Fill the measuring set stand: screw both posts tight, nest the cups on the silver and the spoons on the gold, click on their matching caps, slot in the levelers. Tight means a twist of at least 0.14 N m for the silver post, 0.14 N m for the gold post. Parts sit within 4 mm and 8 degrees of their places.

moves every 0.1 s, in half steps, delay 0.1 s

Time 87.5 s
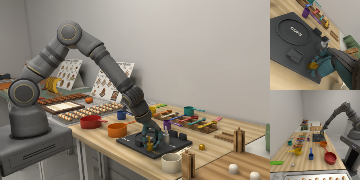C511 R507603500479598496595521523020t512522604i518554605m503554606e439495510

R496502499497624500500
R496500499497626500500e470592664
R497498500497626500500
R497498500497626500500
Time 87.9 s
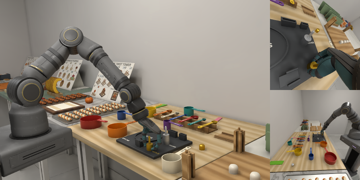C511 R507603499482598513582522448020t513522604i518555605m503554606e434508536

R496498502497626500500
R494498501496626502500
R494498501498626503500e522588514
R493498502498626503500
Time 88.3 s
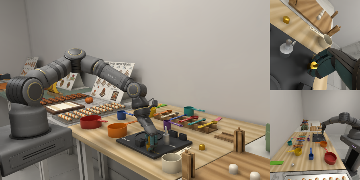C511 R507603499496598521519522404020t512523604i518555605m503554606e434527546

R493498502499626502500i499491498m501492497
R495498504499626502500
R495500504499626502500
R495500504500626503500e552518446
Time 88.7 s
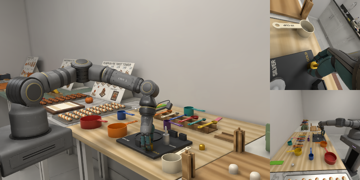C511 R506603499513598517444521420020t512523604i518556606m503555606e443534540

R495500504500626503500t504513497i499489497
R496498505502618501500
R496498505502606501500e530504458
R496498505502586501500
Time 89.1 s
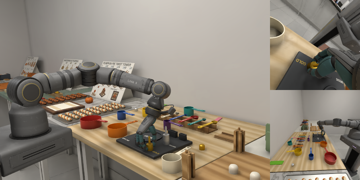C511 R506603499521598504404521482020t514523605i518556606m503554606e450535532

R498498503502562501500
R496498502500538500500t501513496
R497498500500518500500
hold
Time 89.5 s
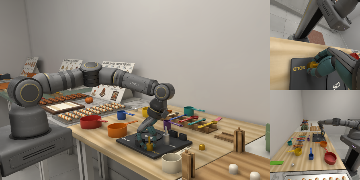C511 R506603500521598496404521519019t514523605i518555606m503554606e452535529

Rt500509497i499493498m501494497
Rt500511497i499492498
R497498500500500500500t500512497i500491497m501493497
Rt500506499i500495499m500497499
Rt501500500i499500500m499500500
Rt500499500i499501500m500501500
Rt500499500i500502500m500502500
Rt500498500i500502500m500502500
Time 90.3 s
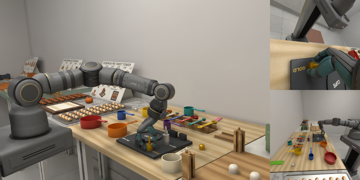C511 R506603500520598496404521520024t514520605i518558606m503556606e452535529

Rt500497500i500503500m500503500
Rt500495500i500505500m500507500
Rt499497500i500503500
Rt499499500m500503500
hold
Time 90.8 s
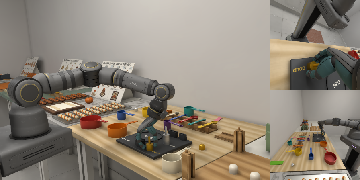C511 R506603500520598496404521520033t513516605i518562606m503562606e452535529

R498498499500488500500
R498498499500468500500
R497498498500440500500
R497498498500414500500e481506531
R498496496500392500500
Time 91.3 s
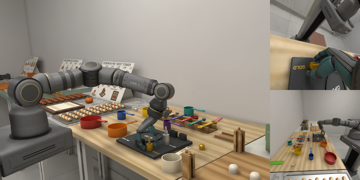C511 R506603499520598501402520496032t513517605i517562606m503562606e450535532

R501496496500378500500
R501496496500370500500e452494556
R501498498500368500500
R501498498500368500500
